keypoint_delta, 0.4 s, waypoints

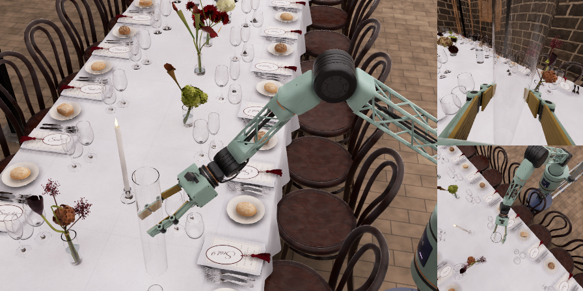R -222 1282 1095, -80 44 -41, -46 0 89, 82. Base. Camera 1574, 1 65 76, 100 -1 0

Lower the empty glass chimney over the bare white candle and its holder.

R503345496487501516503500502 B500500500
